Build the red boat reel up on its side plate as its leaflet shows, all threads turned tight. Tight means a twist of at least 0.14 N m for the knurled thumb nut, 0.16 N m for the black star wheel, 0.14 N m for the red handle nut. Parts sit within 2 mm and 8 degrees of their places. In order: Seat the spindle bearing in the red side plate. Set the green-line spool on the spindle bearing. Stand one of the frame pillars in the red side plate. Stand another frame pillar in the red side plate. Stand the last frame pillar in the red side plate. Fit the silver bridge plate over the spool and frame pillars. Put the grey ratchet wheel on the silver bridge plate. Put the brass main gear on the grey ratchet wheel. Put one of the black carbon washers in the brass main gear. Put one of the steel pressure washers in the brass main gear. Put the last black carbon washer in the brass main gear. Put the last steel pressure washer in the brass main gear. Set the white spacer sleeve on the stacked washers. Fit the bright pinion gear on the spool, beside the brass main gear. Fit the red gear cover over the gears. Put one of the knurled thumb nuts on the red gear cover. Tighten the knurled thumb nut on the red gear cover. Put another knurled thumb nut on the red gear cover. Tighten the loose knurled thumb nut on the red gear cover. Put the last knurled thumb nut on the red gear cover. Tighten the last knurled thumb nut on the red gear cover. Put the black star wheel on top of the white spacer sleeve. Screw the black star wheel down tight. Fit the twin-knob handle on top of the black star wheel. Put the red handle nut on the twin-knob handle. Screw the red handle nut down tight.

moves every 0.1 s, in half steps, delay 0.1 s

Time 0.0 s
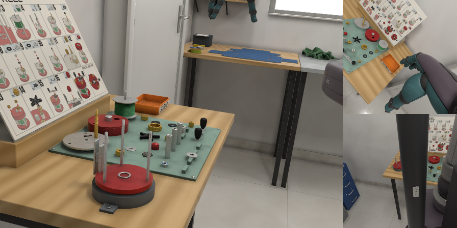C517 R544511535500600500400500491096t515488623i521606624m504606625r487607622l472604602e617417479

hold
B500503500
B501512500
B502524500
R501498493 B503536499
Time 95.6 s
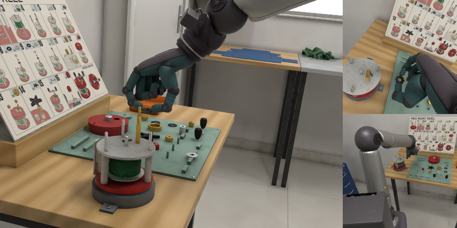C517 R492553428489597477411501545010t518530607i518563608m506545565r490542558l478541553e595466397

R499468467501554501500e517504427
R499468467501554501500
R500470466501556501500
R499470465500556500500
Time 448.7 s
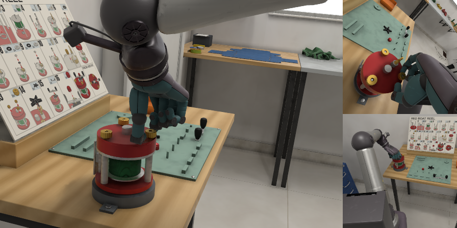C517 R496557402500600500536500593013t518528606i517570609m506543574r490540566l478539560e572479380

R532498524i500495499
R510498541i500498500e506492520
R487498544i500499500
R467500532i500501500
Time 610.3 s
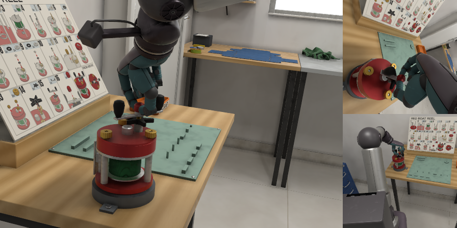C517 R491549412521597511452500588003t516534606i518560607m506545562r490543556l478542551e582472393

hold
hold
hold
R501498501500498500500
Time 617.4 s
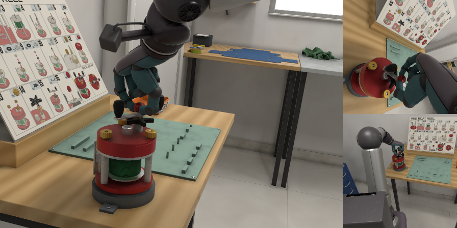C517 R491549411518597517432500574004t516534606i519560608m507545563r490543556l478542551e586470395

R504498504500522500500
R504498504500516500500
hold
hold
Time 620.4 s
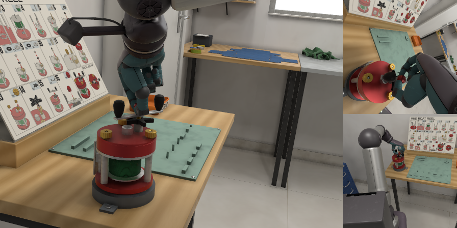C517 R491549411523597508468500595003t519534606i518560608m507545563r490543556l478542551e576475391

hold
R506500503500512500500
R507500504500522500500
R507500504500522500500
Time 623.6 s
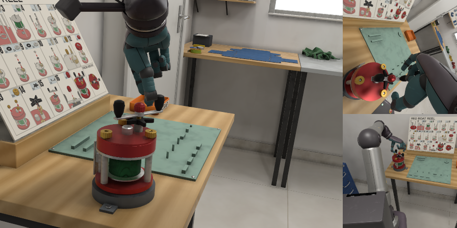C517 R493539411523597505479500598039t514510614i515584616m507544574r490541565l478540558e576475391

R544396490t501499501
R541408490
R535428493
R527446496l500499500
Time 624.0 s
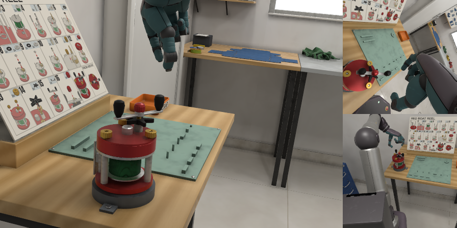C517 R499524409523597505479500598040t515509615i515584616m507544574r490540566l479540559e583472391

R518466499
R511482500
hold
hold
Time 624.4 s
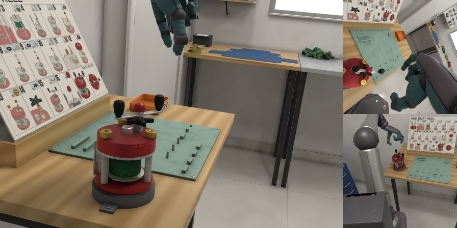C517 R502519408523597505479500598040t515509615i515584616m507544574r490540566l479539559e586470391

hold
hold
hold
hold
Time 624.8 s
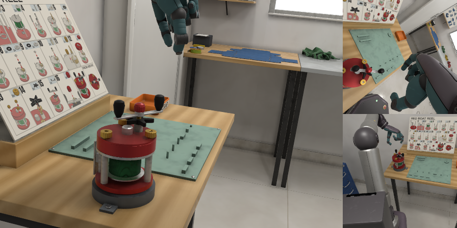C517 R502519408524597505479500598040t515509615i515584616m507544574r490540566l479539559e586470391

hold
hold
hold
hold
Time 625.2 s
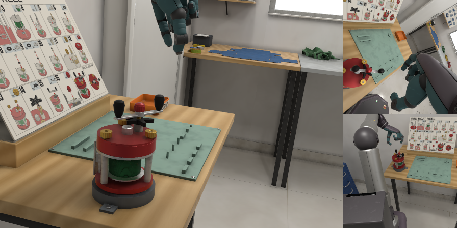C517 R502519408524597505479500598040t515509615i515584616m507544574r490540566l479539559e586470391

done
